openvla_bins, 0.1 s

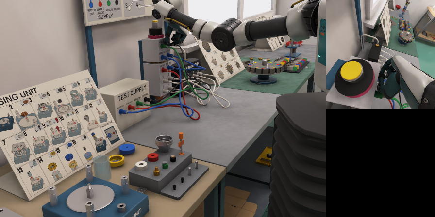R 28 -281 1557, -33 86 38, 66 -9 75, 2, tips 14 35 106, 18 58 108, 7 46 63, -10 43 56, -22 42 50. Base. Camera 548, -4 -94 -34

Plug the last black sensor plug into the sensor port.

130 128 128 129 121 127 0 126 119 133 126 137 135 128 128 128 128 128 128 128 128 128 128 128 128
